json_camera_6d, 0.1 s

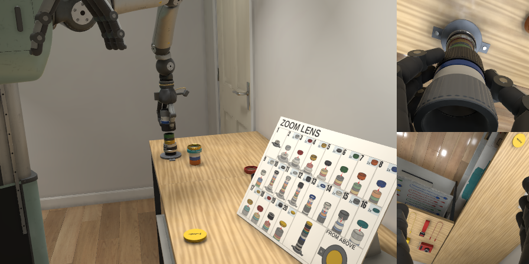R -214 -158 736, 4 97 24, 77 -19 61, 126, tips 0 -75 145, 23 74 147, 0 74 147, -23 74 147. L -121 -37 1692, 4 97 24, 39 21 -90, 52, tips 0 32 144, 23 -29 146, 0 -38 147, -23 -31 146. Base. Camera 1363, -5 -97 -24
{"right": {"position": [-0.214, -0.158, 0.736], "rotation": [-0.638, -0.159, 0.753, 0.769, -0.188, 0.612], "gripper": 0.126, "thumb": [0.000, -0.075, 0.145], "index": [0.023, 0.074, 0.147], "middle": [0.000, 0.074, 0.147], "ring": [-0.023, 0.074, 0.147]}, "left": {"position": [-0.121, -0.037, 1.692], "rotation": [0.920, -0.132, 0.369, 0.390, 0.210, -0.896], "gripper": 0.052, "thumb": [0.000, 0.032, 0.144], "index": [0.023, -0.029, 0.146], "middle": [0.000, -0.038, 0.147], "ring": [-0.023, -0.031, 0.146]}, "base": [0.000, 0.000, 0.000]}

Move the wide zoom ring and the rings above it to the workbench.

{"right": {"position": [-0.214, -0.158, 0.736], "rotation": [-0.638, -0.160, 0.753, 0.769, -0.187, 0.612], "gripper": 0.126, "thumb": [0.000, -0.075, 0.145], "index": [0.023, 0.074, 0.147], "middle": [0.000, 0.074, 0.147], "ring": [-0.023, 0.074, 0.147]}, "left": {"position": [-0.120, -0.041, 1.691], "rotation": [0.920, -0.132, 0.369, 0.390, 0.209, -0.897], "gripper": 0.037, "thumb": [0.000, 0.016, 0.140], "index": [0.023, -0.024, 0.145], "middle": [0.000, -0.022, 0.144], "ring": [-0.023, -0.023, 0.145]}, "base": [0.000, 0.000, 0.000]}
